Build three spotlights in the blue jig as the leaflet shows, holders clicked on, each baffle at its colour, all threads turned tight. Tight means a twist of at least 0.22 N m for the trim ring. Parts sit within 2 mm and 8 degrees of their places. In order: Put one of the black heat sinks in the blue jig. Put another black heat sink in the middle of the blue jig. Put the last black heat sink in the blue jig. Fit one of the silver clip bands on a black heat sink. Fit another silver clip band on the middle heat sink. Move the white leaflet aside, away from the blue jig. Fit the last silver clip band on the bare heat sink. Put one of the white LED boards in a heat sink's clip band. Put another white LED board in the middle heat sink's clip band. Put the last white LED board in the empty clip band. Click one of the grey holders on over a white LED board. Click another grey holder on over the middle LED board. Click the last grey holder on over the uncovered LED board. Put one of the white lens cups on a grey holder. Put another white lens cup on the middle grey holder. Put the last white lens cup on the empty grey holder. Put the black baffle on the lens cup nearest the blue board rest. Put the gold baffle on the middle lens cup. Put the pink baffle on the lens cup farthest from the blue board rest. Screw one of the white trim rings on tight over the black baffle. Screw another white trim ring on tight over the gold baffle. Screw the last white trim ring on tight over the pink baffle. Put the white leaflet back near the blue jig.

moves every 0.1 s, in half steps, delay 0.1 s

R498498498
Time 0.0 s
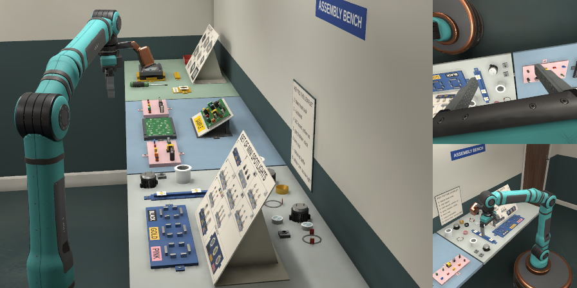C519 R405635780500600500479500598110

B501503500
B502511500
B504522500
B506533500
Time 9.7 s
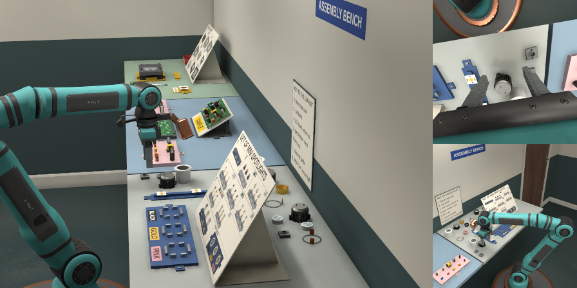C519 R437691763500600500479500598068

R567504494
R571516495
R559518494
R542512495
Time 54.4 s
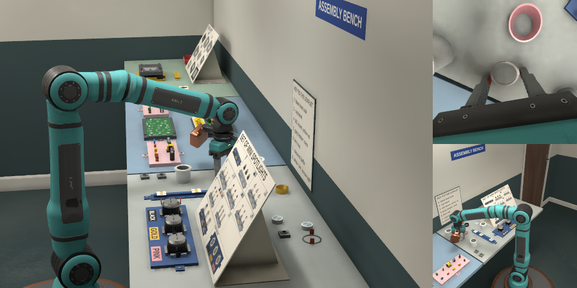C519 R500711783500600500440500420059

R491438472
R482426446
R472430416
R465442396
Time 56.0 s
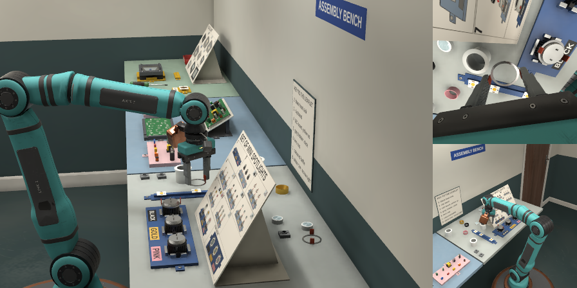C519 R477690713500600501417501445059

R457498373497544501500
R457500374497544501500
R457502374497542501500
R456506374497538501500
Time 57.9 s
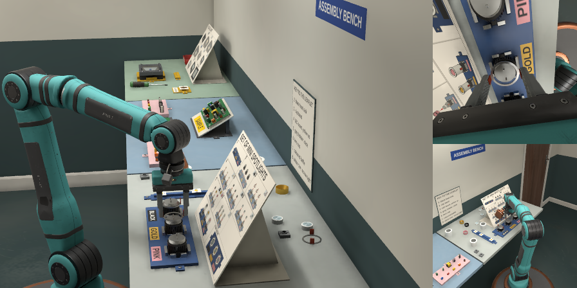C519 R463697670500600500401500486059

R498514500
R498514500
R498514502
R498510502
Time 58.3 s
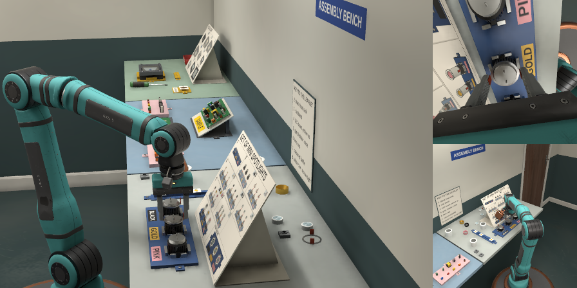C519 R463700670500600500401500486059

hold
hold
R498500500500500500511
hold
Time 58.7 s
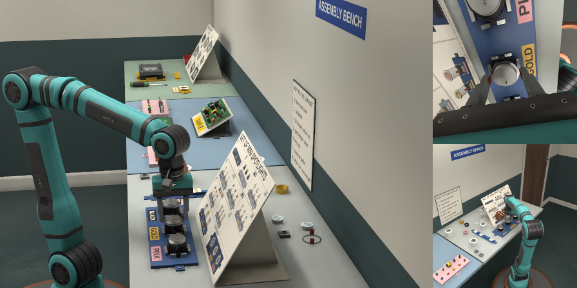C519 R463700671500600500401500486059

hold
hold
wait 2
R498480500
R498458500500504498500
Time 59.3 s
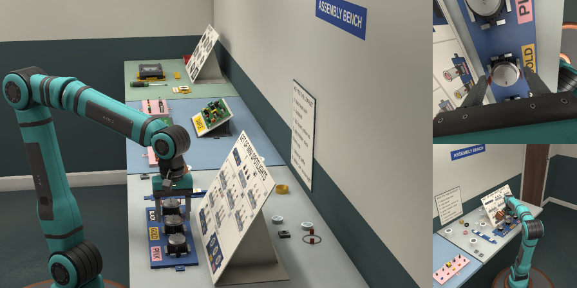C519 R463700670500600500401500486070

R500426500503514496500
R502402500505530495500
R508388499507552491500
R514384499509572486500
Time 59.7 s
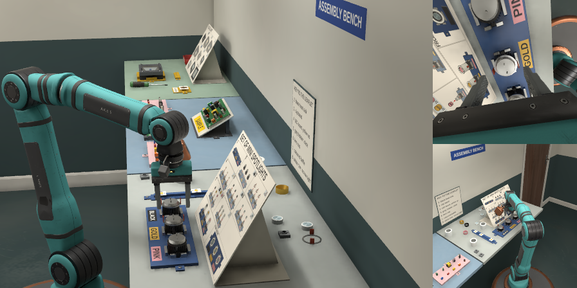C519 R464685670503600502400503502070

R522390497510584484500
R528398496507588481515
R535410492504590480500
R539418489502590479500
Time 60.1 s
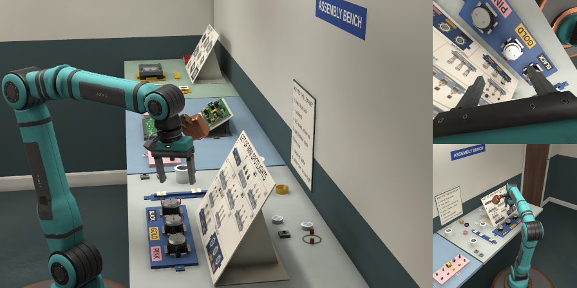C519 R468669670513599503411510545085

R543424486500590478500
R546430483497590479500
R549436481492590478500
R552440480489590479500
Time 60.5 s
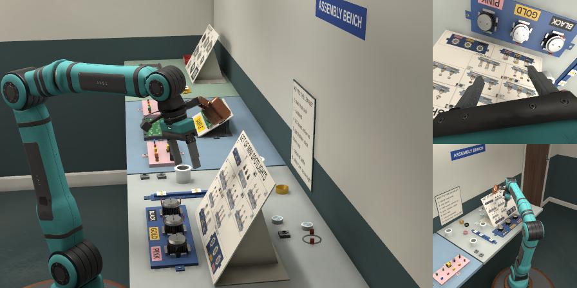C519 R475656667523597492450519584085

R554444479486588481500
R555446479485588484500
R556450477483588486500
R557452477481590489500
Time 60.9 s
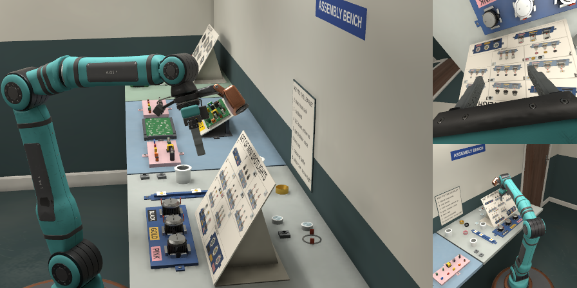C519 R486646663522593469509529595085

R558454476480590492500
R561456476479590495500
R564458476478590498500
R568460477477590500500
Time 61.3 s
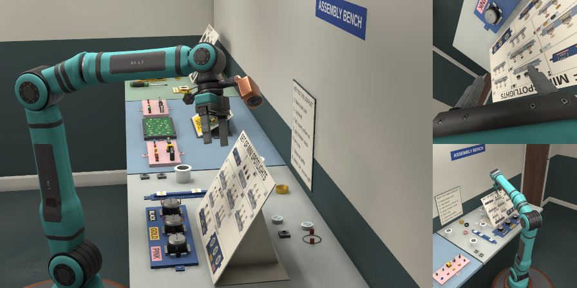C519 R497638659503588452557538573085

R574466477477590503500
R581472478478588507500
R580492480482580509500
R572514483486566511500
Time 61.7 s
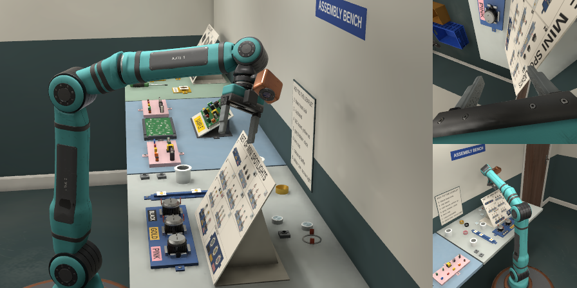C519 R511634655475581447584546530085

R548528489491542509500
R524532493496522506500
R506520500
hold
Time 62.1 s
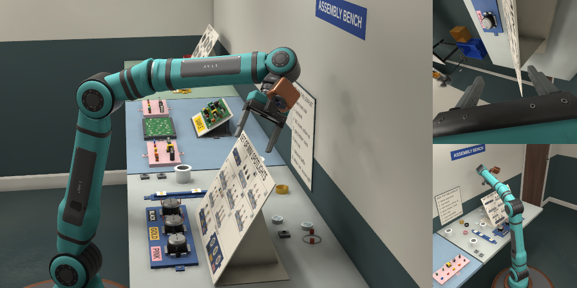C519 R518638653462578450586550512085

hold
hold
hold
R498498500
R498508500
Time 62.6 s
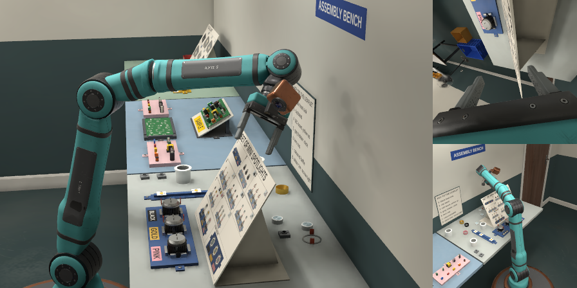C519 R518639653461578450586550512085

R496522500
R496540498
R496554498
R496558498
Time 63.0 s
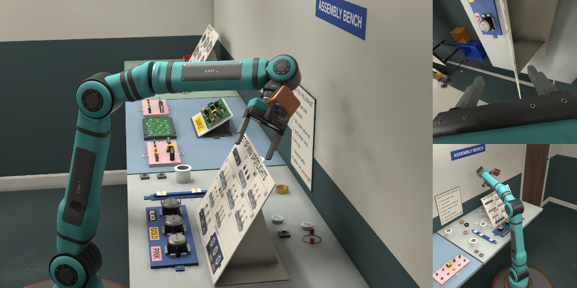C519 R518644653461578450586550512085

R496552498
R496534498
R496516500
hold
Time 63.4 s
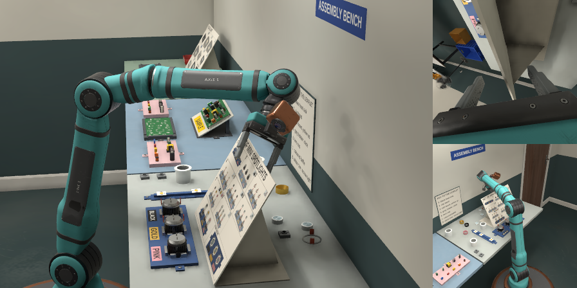C519 R517653652461578450586550512085

hold
hold
R498498502500500500460
R498498502500500500460
R498498502500500500460
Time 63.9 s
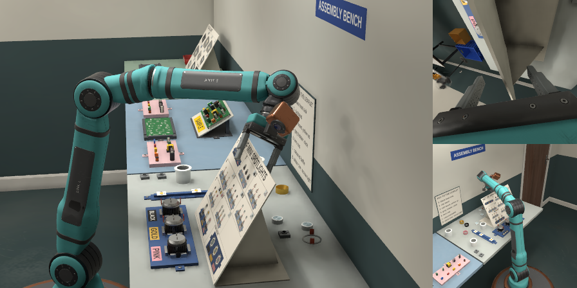C519 R517653652461578451586550512062

R496496502500500498460
R496496500500500498468
hold
hold
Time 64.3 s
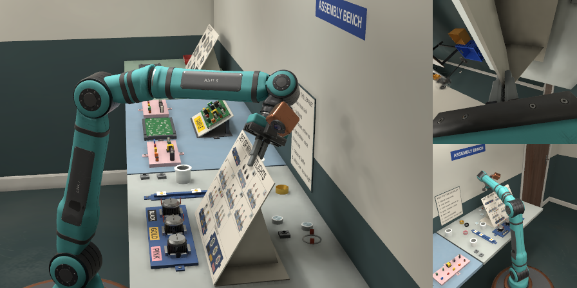C519 R517653652462578451586550512003

R498496502
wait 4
R496494504
hold
hold
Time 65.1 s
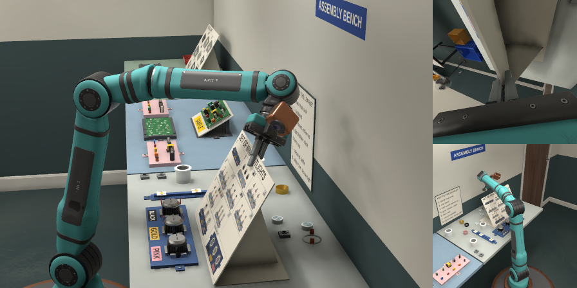C519 R517653653462578451586549512003

hold
hold
R496478502
R496456502500498502500
R496428500500492502500
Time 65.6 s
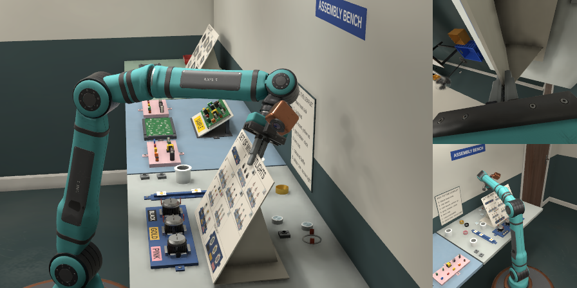C519 R517650653462578451586550512003

R498408498498484500500
R496400494498476500500
R496402492498470500500
R492412486500468500500
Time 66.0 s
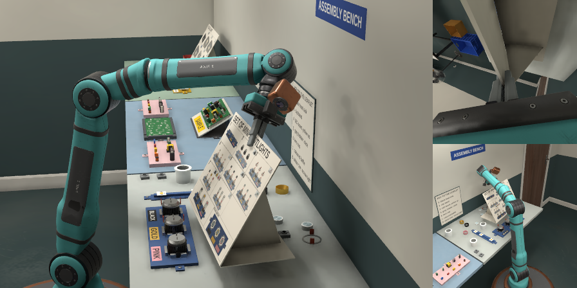C519 R517637652467578447584550521003

R491422480500466500500
R491432471500466500500
R489442464498464500500
R491456453498464500500
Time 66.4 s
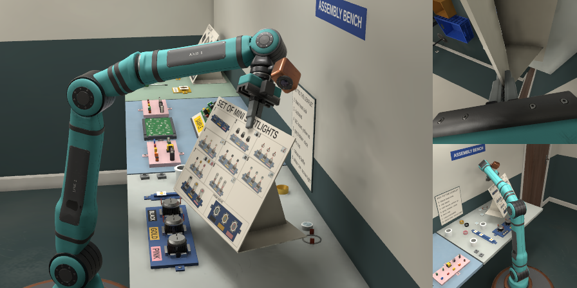C519 R516624648479578441578550538003

R491472446500466500500
R495490442500466500500
R498500442500466500500
R501508444499464502500
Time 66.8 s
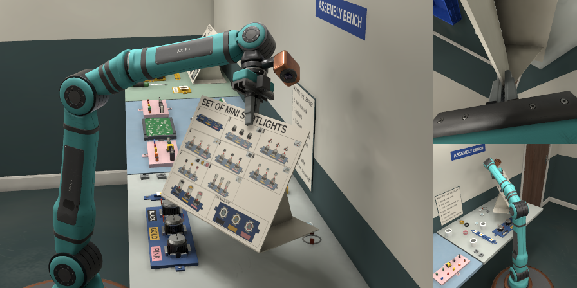C519 R516621638492578438568550554003

R504514444499464502500
R508518445499464502500
R508520448500466500500
R509520450500466500500
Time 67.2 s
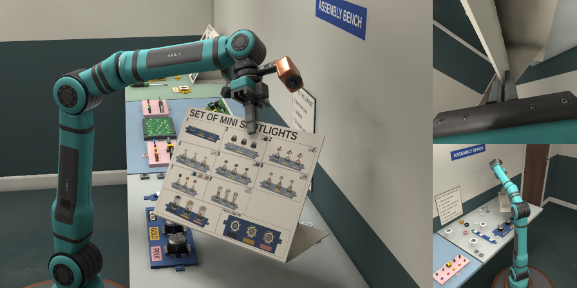C519 R517623628506578437554550567003

R511522449500466500500
R513522450499464501500
R513524451499464501500
R514526450499466501500
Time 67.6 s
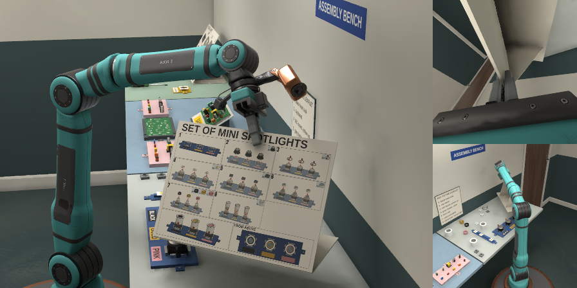C519 R520628619520578440539550578003

R516526449501466502500
R518528450501466502500
R519528448501466502500
R520530448498466501500
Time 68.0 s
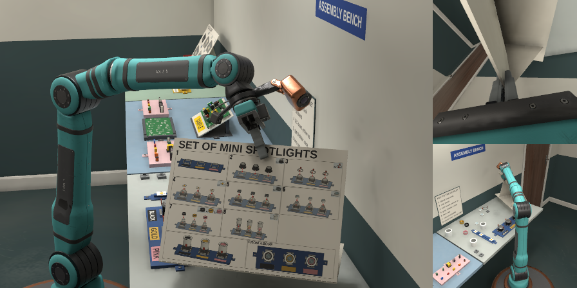C519 R523633610532578446521549584003

R521530446498466501500
R524534442498466501500
R526540442500466500500
R527548444500468500500
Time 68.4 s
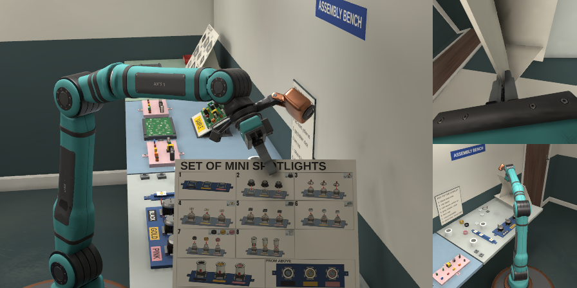C519 R528639600543578454502550587003

R527554448498472500500
R518552464498482502500
R509542480
R501524494
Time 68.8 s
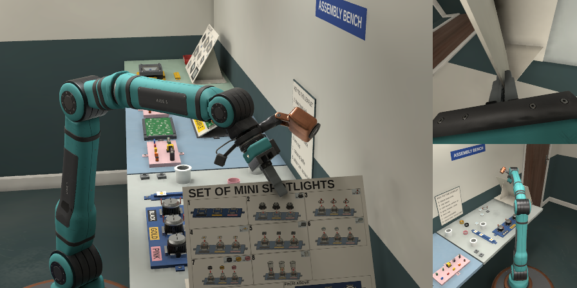C519 R533650592550578462488550586003

hold
R496500500
hold
hold
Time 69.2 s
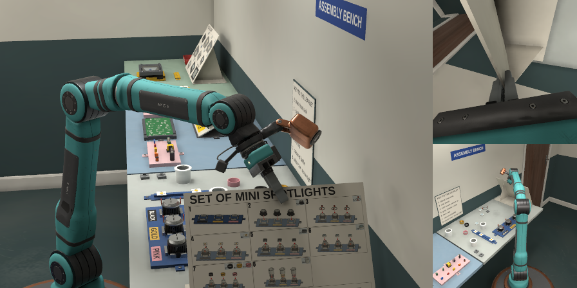C519 R533651591549578462488549586003

R498496502
hold
R498498502
hold
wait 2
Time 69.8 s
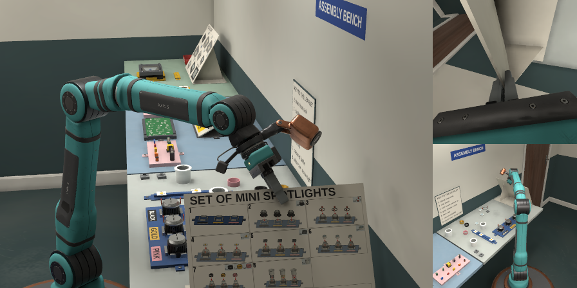C519 R533652591549578462488549586003

R496496502
hold
R496498500
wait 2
R498496502
R498496502
R498498502
hold
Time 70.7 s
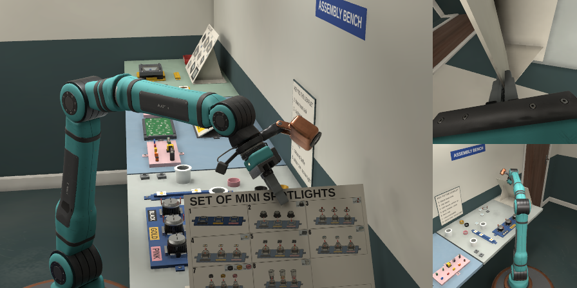C519 R533652591549578462488549586003

hold
R496496502
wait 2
R496498502
hold
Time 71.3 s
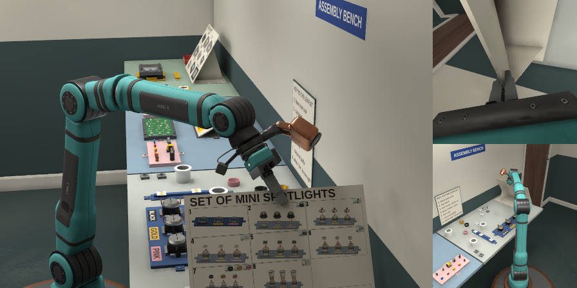C519 R533653591549578462488549586003

hold
R498496500
hold
hold
hold
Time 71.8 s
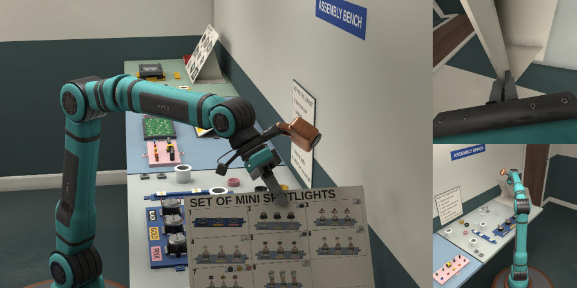C519 R533653591549578462488549586003

R496494502
R496496502498500500540
R496496502498500500540
R498498502500500500540
R498498500500500500540
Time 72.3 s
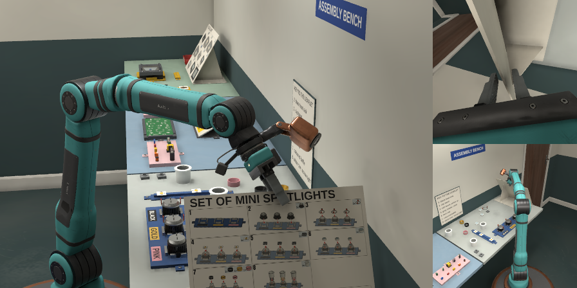C519 R533653591549578461488550586043

R498498500500500500539
hold
R498496502
hold
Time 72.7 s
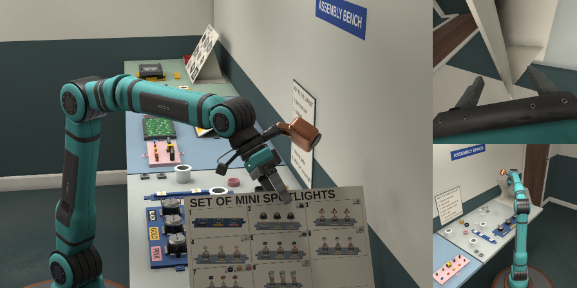C519 R533653591549578461488550586085

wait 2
R496476502
R496456502
R496428502
R493418509
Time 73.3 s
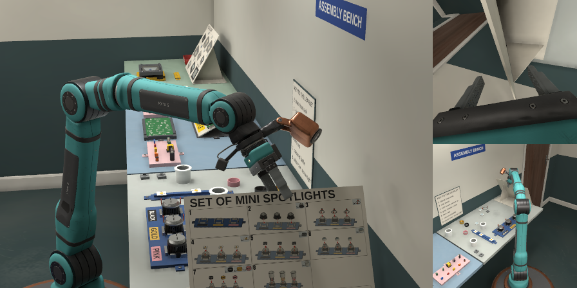C519 R533647591549578461488550586085

R477426532502504500500
R459448560504512502500
R447482592507526505500
R446512611509538511485
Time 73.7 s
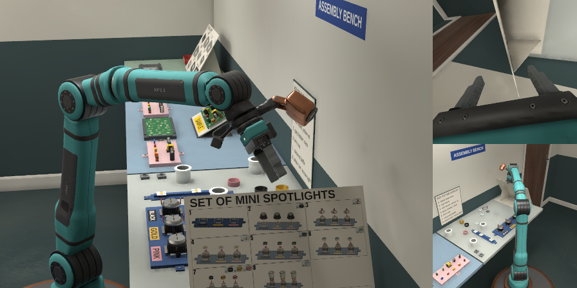C519 R529638597547579461492548587085

R455538622514548514500
R466554622519556513500
R479566620522562513500
R493574619525568513500
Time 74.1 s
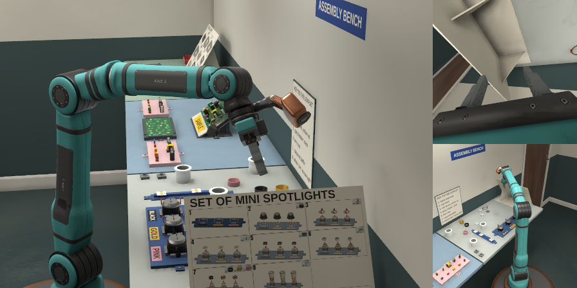C519 R522645618529585457515541590070

R510582616528572511500
R524586611530574508500
R540588604531574505500
R552588598531576502500
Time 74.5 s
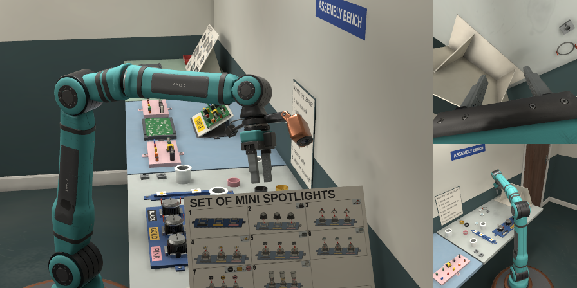C519 R524659637507593464550528582070

R566590591531574500500
R577588581531574497500
R589586572529570493500
R596584562528566490500
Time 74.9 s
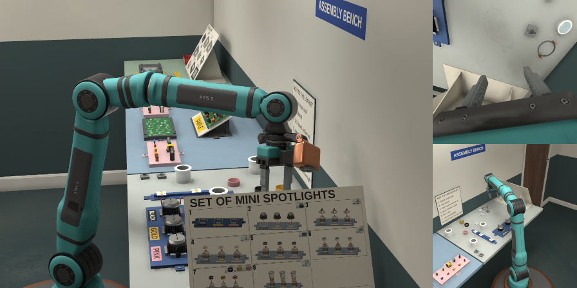C519 R535675652495598480582515556070

R601584553525560488500
R600584540520554489500
R587584529517544489500
R569582519513532491500
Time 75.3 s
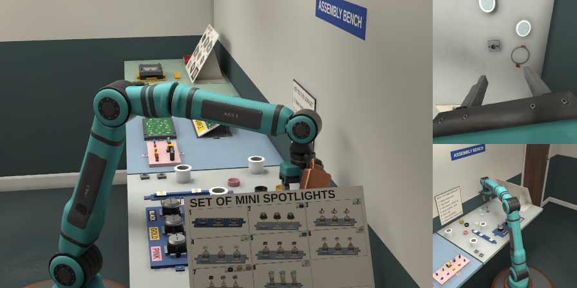C519 R553690661497600495597504524070

R545568509508520493500
R524552504
R508530503
R502512502
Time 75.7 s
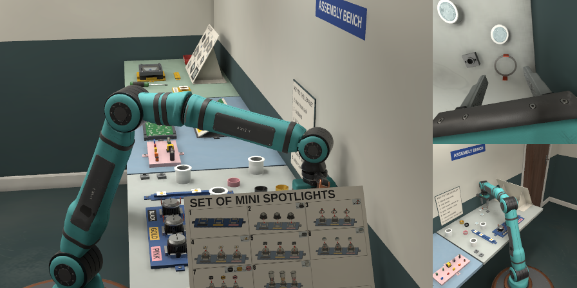C519 R561702662500600500599500513070

hold
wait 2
R498502502
R498510502500502500500
R498518502
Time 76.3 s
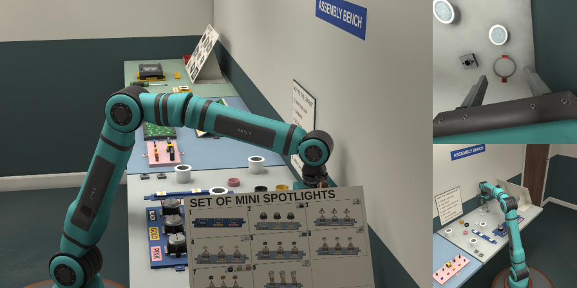C519 R561703662500600500599500513070

R498522500
R498524500
R496524500500502500500
R496522501
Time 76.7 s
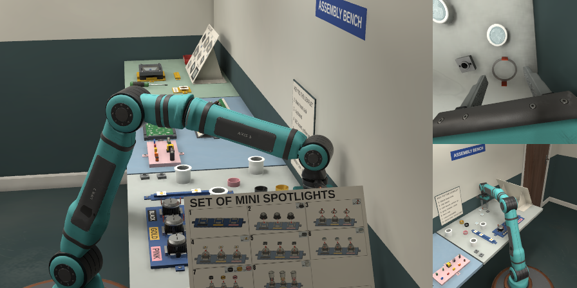C519 R561707662500600500599500512070

R498518502
R498512502
R498510502
R498508502
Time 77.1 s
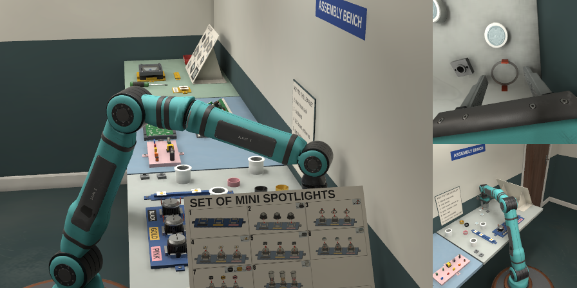C519 R561711662500600500599500511070

R498506502
hold
hold
hold
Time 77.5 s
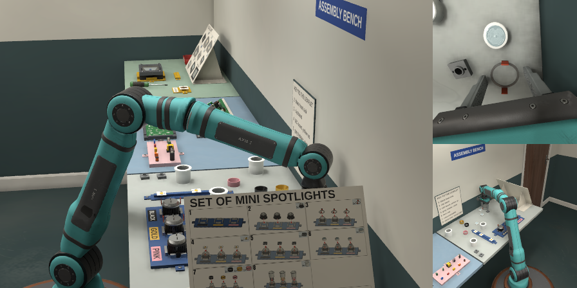C519 R561712662500600500599500511070

R498498502500500500475
hold
hold
hold
